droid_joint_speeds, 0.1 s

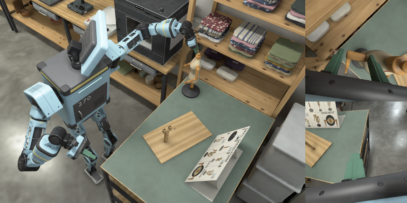R joints 37 46 -1 141 -123 90 23, 425 -260 304, 74 34 -58, 41 -91 0, 0. L joints 82 100 -52 82 -99 81 20, 338 758 342, 40 30 -86, 61 -80 1, 54. Torso joints 506. Base. Camera 1035 -536 1534, -40 48 -78, 74 67 3

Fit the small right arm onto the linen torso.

[0.03, 0.00, 0.00, 0.00, 0.01, 0.01, 0.01, 1.00, 0.16, 0.02, 0.31, 0.12, -0.06, 0.45, 0.01, 0.51, -0.005, 0.000, 0.000, 0.00]
